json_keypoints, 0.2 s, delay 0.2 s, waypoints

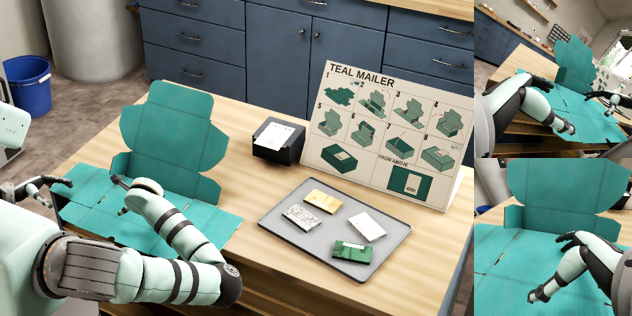R 463 -13 38, -1 64 -77, 98 -15 -14, 81, tips 13 -19 98, 18 98 99, -8 89 102. L 396 190 41, 14 -97 -18, -99 -14 0, 80, tips 13 7 104, 18 -86 105, 4 -86 105. Base. Camera -512 -867 1178, 68 39 -62, 48 -88 -2
{"right": {"points": [464.5, -90.3, 130.3, 413.7, -5.9, 45.3, 512.1, -21.0, 30.9], "thumb": [13.1, -18.8, 98.1], "index": [17.7, 97.8, 99.4], "middle": [-7.6, 89.5, 101.8]}, "left": {"points": [379.9, 306.6, 62.4, 346.7, 182.7, 41.3, 446.0, 196.6, 41.4], "thumb": [12.8, 7.0, 104.1], "index": [17.7, -85.6, 105.1], "middle": [3.5, -86.1, 105.4]}, "base": [0.0, 0.0, 0.000]}

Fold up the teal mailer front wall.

{"right": {"points": [526.7, -61.4, 151.0, 422.7, -28.0, 80.3, 508.7, -20.7, 28.7], "thumb": [13.0, -19.0, 98.0], "index": [17.6, 97.9, 99.7], "middle": [3.5, 98.6, 101.1]}, "left": {"points": [314.5, 323.0, 2.1, 284.2, 196.6, 7.0, 383.1, 212.6, 7.4], "thumb": [12.8, 8.0, 103.7], "index": [18.4, -84.3, 105.3]}, "base": [-0.5, 0.1, 0.000]}
